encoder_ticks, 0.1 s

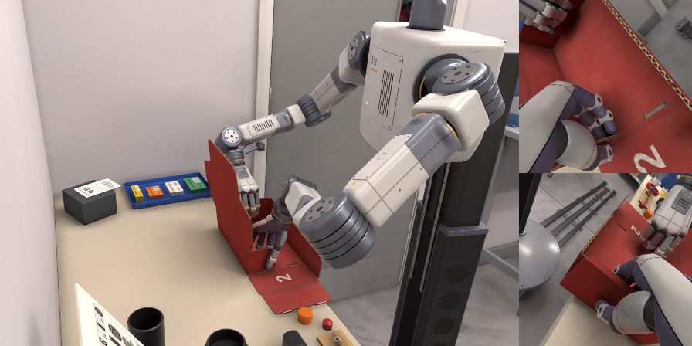R joints 12 48 -31 94 89 -80 -92, 379 -252 35, -2 7 -100, -31 95 7, 4, tips 17 50 121, 21 69 125, 4 69 123, -12 68 121, -27 88 110. L joints 56 23 -106 110 27 -62 25, 364 -3 25, 17 32 -93, -29 92 26, 4, tips 7 -33 124, 23 -52 119, 4 -53 122, -14 -108 121, -28 -104 102. Torso joints 790. Base. Camera 581 951 710, -17 -90 -41, -98 17 4
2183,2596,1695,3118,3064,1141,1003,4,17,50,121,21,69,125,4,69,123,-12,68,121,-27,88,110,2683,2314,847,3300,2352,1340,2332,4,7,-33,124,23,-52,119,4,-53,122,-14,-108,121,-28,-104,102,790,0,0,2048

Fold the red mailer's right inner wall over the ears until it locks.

2187,2593,1691,3112,3064,1137,997,0,19,68,111,20,54,121,4,67,123,-12,65,121,-27,89,109,2722,2318,876,3355,2410,1291,2326,26,13,-25,124,22,-68,124,4,-65,124,-13,-108,121,-28,-104,102,791,0,0,2048
